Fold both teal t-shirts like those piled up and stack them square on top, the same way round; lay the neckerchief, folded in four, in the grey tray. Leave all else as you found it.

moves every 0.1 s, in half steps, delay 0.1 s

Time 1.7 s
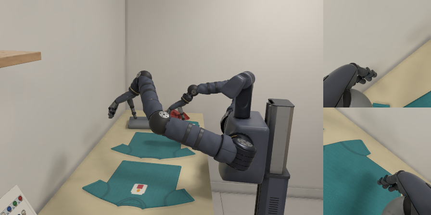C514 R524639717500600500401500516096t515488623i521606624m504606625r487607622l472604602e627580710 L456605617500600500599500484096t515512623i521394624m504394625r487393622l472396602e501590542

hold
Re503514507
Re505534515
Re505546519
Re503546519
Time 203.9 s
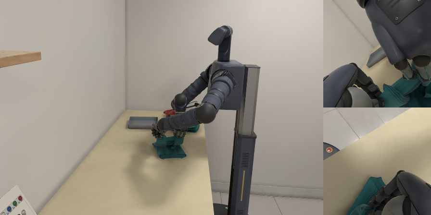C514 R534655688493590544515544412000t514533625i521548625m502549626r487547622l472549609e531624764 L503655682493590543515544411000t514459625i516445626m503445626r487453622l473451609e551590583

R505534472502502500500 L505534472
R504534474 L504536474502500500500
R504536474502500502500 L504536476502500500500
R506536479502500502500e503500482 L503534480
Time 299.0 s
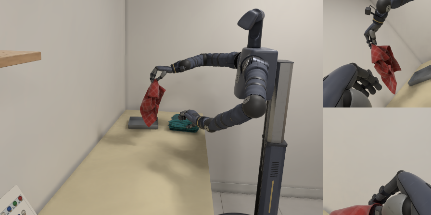C514 R489579727443582496418443494000t515540625i522551626m507552627r487547621l473549609e576551802 L537624659458564564536576447033t515478624i521429625m504429625r488429621l473427609e595573552

hold
hold
hold
hold
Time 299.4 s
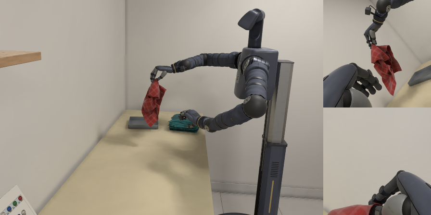C514 R489579727443582496418443494000t515540625i522551626m507552627r487547621l473549609e576551802 L537624659458564564536576447033t515478624i521429625m504429625r488429621l473427609e595573552

hold
hold
hold
hold
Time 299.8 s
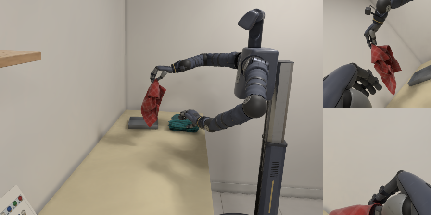C514 R489578727443582496418443494000t515540625i522551626m507552627r487547621l473549609e576551802 L537623659458564564536577447033t515478624i521429625m504429625r488429621l473427609e595573552

hold
hold
hold
hold
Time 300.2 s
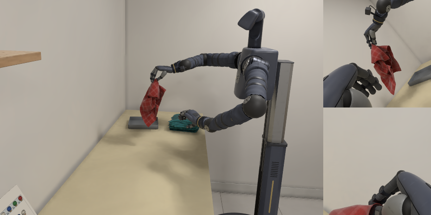C514 R489579727443582496418443494000t515540625i522551626m507552627r487547621l473549609e576551802 L537624659458564564536577447033t515478624i521429625m504429625r488429621l473427609e595573552

hold
hold
hold
hold
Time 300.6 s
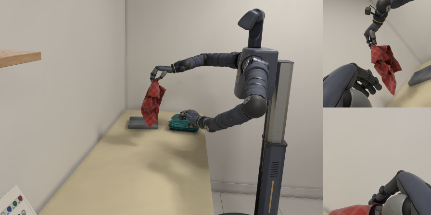C514 R489579727443582496418443494000t515540625i522551626m507552627r487547621l473549609e576551802 L537624659458564564536577447033t515478624i521429625m504429625r488429621l473427609e595573552

hold
hold
hold
hold
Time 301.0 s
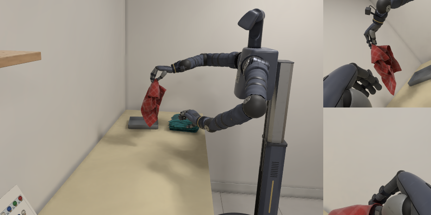C514 R489579727443582496418443494000t515540625i522551626m507552627r487547621l473549609e576551802 L537624659458564564536577447033t515478624i521429625m504429625r488429621l473427609e595573552

hold
hold
hold
hold
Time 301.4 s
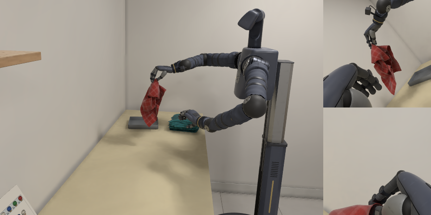C514 R489579727443582496418443494000t515540625i522551626m507552627r487547621l473549609e576551802 L537624659458564564536577447033t515478624i521429625m504429625r488429621l473427609e595573552

hold
hold
hold
hold
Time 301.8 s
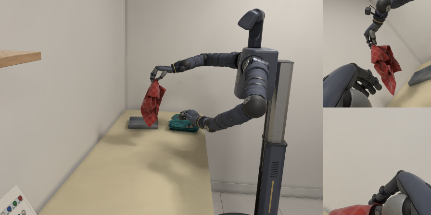C514 R489579727443582496418443494000t515540625i522551626m507552627r487547621l473549609e576551802 L537624659458564564536577447033t515478624i521429625m504429625r488429621l473427609e595573552

hold
hold
hold
hold
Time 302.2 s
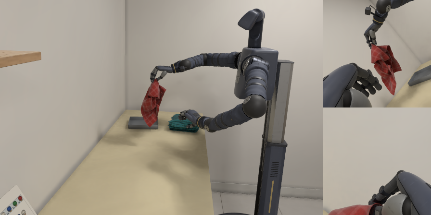C514 R489579727443582496418443494000t515540625i522551626m507552627r487547621l473549609e576551802 L537624659458564564536577447033t515478624i521429625m504429625r488429621l473427609e595573552

R511500496500496500500 L502502498498498498500
R520502489500492498500 L502504498496496497500
R525502486501490496500 L504506499495496495500
R527504486503490496500 L505506497495496495500
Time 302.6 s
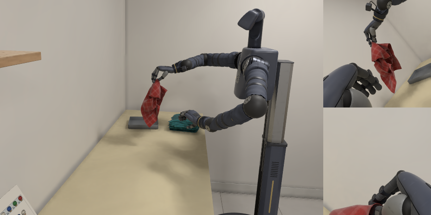C514 R492579725444583494418444491000t515540625i522551626m507552627r487547621l473549609e577551803 L537624658458566562538575446033t515478624i521429625m504429625r488429621l473427609e596573552

R527506486502490498500 L503506496493494495500
R527508484501488496500 L503508496493492495500
R529510485501488496500 L503508496493492493500
R529510485501488496500 L505510497491494492500
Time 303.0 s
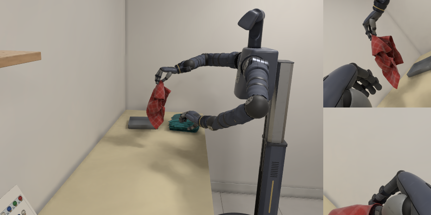C514 R498580722447584490417446484000t515540625i522551626m507553627r487547621l473549609e578551804 L538626657458571556544570444033t515478624i521429625m504429625r488429621l473427609e597573552

R529514483501486496500 L505510495491494492500
R527516482501486496500e509498508 L505510495493492493500
R527518484501486494500e507494505 L505510497491492492500
R525520484503484494500 L505510497491492492500
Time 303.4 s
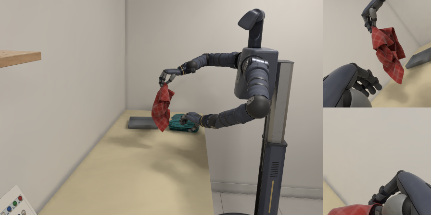C514 R504584718450586486418449475000t515540625i522551626m507553627r487547621l473549609e580551806 L539629656459577550551564443033t515478624i521429625m504429625r488429621l473427609e599573551

R523522484503484496500 L505510495491492492500
R523524486501484496500 L505510495491492492500
R521526485501482494500 L505510497491492492500
R519528487501482494500 L505510497491492492500
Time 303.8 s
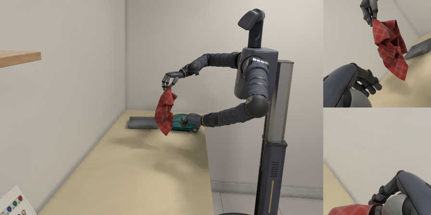C514 R510589715455588482420452464000t515540625i522551626m507553627r487547621l473549609e582551807 L540631655461582542558557442033t515478624i521429625m504429625r488429621l473427609e597573551

R514532488501482494500 L503510496491492492500
R510532488501482494500 L503510494491492492500
R506532489503482494500 L505510497493494493500
R504534490503482494500 L505508497493494495500
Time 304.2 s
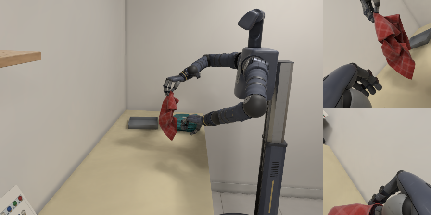C514 R513596712462590477424456453000t515540625i522551626m507553627r487547621l473549609e583552807 L541634653464587534565550442033t515478624i521429625m504429625r488429621l473427609e596573552

R499536492503486494500 L503508496493494495500
R497542491503488494500e486500489 L503508496493494495500
R495548491505490493500e480496486 L503506496495496495500
R494552491505490493500 L502506498497496495500
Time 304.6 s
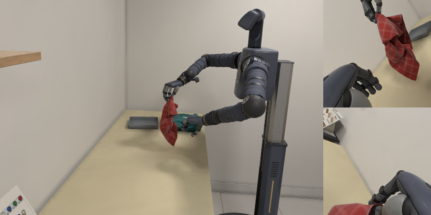C514 R513605710469592476427460444000t515540625i522551626m507553627r487547621l473549609e581553806 L542635653466590528569544443033t515478624i521429625m504429625r488429621l473427609e594573552

R491558492505490493500 L502504498
R490560496505492493500 L502500500498500500500
R488556498507492493500 L500498500
R488552500507494495500
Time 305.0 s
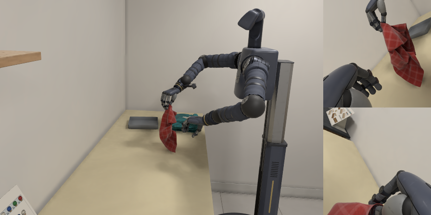C514 R511617708476594478429467438000t515540625i522551626m507553627r487547621l473549609e576554802 L542636652467591526570542443033t515478624i521429625m504429625r488429621l473427609e594573553

R484550501505496495500
R480550500503498494500
R473546503505500497500
R471544505505500497500
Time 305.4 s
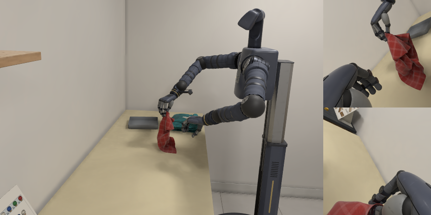C514 R507628709480596481430472434000t515540625i522551626m507553627r487547621l473549609e572556798 L542636652467591526570542443033t515478624i521429625m504429625r488429621l473427609e594573553

R467542504505500495500
R465540504
R465538504505500497500
R466536506505502495500
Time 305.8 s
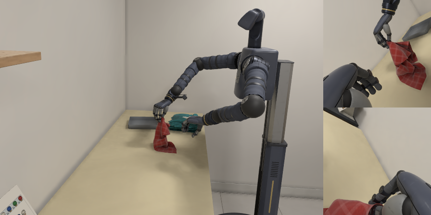C514 R500638710483597484429477434000t515540625i522551626m507553627r487547621l473549609e566557791 L542636652467591526570542443033t515478624i521429625m504429625r488429621l473427609e594573553

R464530506
R467530504
R469528505
R469524505
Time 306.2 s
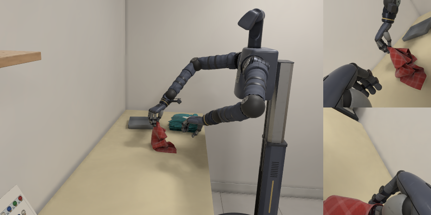C514 R493645711485598486428479434000t515540625i522551626m507553627r487547621l473549609e561557784 L542636652467591526570542443033t515478624i521429625m504429625r488429621l473427609e594573553

R469524505
R469522505
R469520505
R469518505
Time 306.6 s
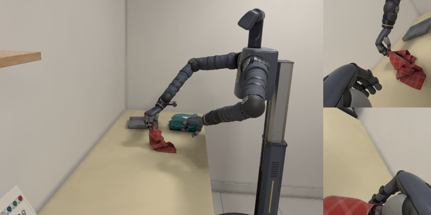C514 R486650712485598486428479434000t515540625i522551626m507553627r487547621l473549609e556558777 L542636652467591526570542443033t515478624i521429625m504429625r488429621l473427609e594573553

R471516505
R473514505
R475514506
R479512504
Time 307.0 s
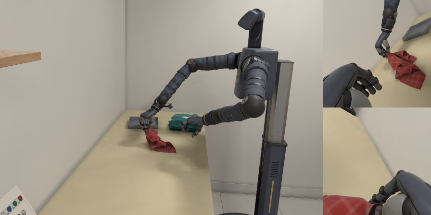C514 R479654713485598485428479434000t515540625i522551626m507553627r487547621l473549609e552558768 L542636652467591526570542443033t515478624i521429625m504429625r488429621l473427609e594573553

R487506502
hold
hold
hold
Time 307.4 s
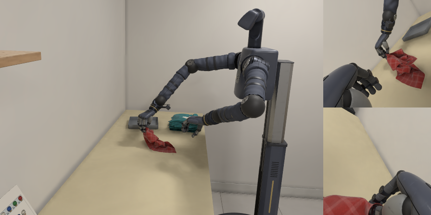C514 R477655714485598486428479434000t515540625i522551626m507553627r487547621l473549609e551559764 L542636652467591526570542443033t515478624i521429625m504429625r488429621l473427609e594573553

hold
hold
hold
R496504497
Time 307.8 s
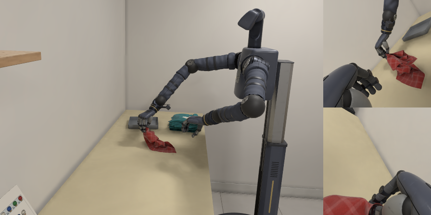C514 R477655714485598486428479434000t515540625i522551626m507553627r487547621l473549609e551559764 L542636652467591526570542443033t515478624i521429625m504429625r488429621l473427609e594573553

R493508495500502502500
R489512494497504504500
R487514494497506504500
R485516491497506506500
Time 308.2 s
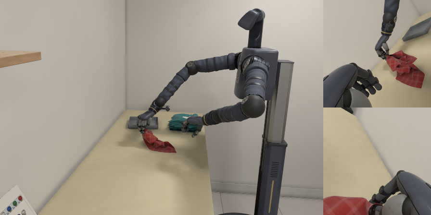C514 R475657713483597485427477435000t515540625i522551626m507553627r487547621l473549609e551561763 L542636652467591526570542443033t515478624i521429625m504429625r488429621l473427609e594573553

R484516489495506505500
R483516491495508505500
R485516491497508504500
R487518494497506504500
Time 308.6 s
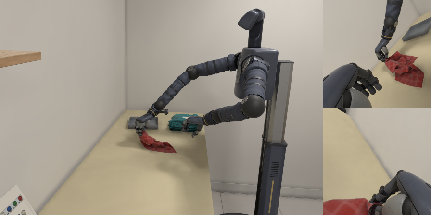C514 R471661710479596483425473440000t515540625i522551626m507553627r487547621l473549609e553569761 L542636652467591526570542443033t515478624i521429625m504429625r488429621l473427609e594573553

R485516493497506506500
R489514494
R491510494498504502500
hold
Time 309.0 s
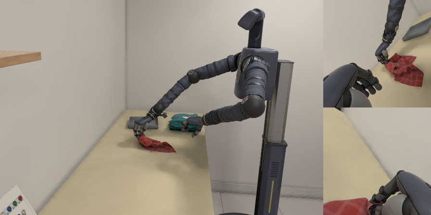C514 R469664709476595482423470443000t515540625i522551626m507553627r487547621l473549609e554575757 L542636652467591526570542443033t515478624i521429625m504429625r488429621l473427609e594573553

hold
R500500502500500502500
hold
R500500500
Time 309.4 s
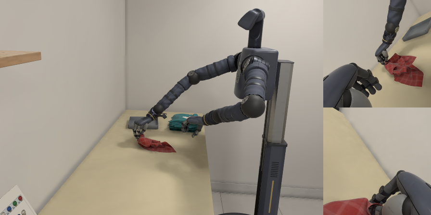C514 R468664709475595482423469444000t515540625i522551626m507553627r487547621l473549609e554576756 L542636652467591526570542443033t515478624i521429625m504429625r488429621l473427609e594573553

hold
hold
R500498498
R500498498
hold
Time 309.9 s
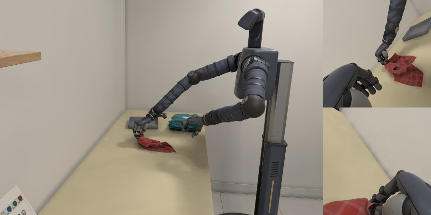C514 R468664708475595482423469444000t515540625i522551626m507553627r487547621l473549609e554576756 L542636652467591526570542443033t515478624i521429625m504429625r488429621l473427609e594573553

hold
hold
Rt503523489i498489495m498493495r500505501l498505501
Rt501502497i499507501m498507498r499513501l498514502
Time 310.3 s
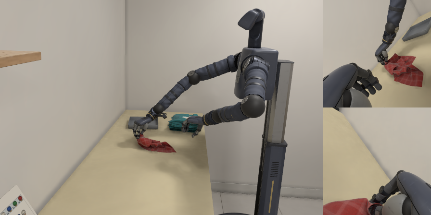C514 R468664708475595482423469444000t515540625i522551626m507553627r487547621l473549609e554576756 L542636652467591526570542443033t515478624i521429625m504429625r488429621l473427609e594573553

Rt500483500i499517500m498514499r499521500l499522501
Rt501480500i500519499m499518499r500515500l501518500
Rt500481501i500515499r501508499l501508499
Rt500493500r501507500l501505499
